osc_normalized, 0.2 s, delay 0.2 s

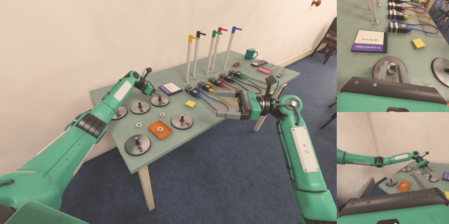R 600 -26 264, -9 99 -7, 100 9 2, 110. L 883 309 65, 50 -56 -66, -75 -67 0, 29. Camera 137 25 585, 73 22 -65, 29 -96 0

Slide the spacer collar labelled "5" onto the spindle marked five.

[0.000, 0.000, 0.000, 0.000, 0.000, 0.000, -1.00, -0.001, 0.001, -0.079, 0.000, 0.000, 0.000, 0.65]
